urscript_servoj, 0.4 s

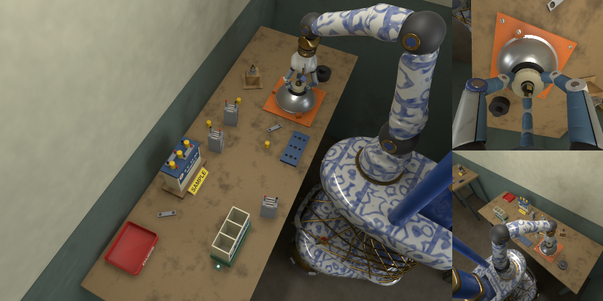R joints 13 9 1 114 0 57 -9, 435 -79 98, 0 0 -100, 100 -5 0, 48, tips 0 -32 146, 28 16 146, -28 16 146. Torso joints 410. Base. Camera 121 774 1043, 32 -42 -85, -81 -59 -2
servoj([0.2208, 0.1647, 0.0112, 1.9843, 0.0034, 0.9882, -0.1599])
rq_move(168)
set_thumb([0.000, -0.032, 0.146])
set_index([0.028, 0.016, 0.146])
set_middle([-0.028, 0.016, 0.146])
set_torso([0.410])
set_base([0.000, 0.000, 0.0000])

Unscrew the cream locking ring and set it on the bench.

servoj([0.2899, 0.1575, 0.0888, 1.9836, -0.0141, 0.9935, -0.9795])
rq_move(195)
set_thumb([0.000, -0.017, 0.141])
set_index([0.011, 0.005, 0.139])
set_middle([-0.010, 0.005, 0.138])
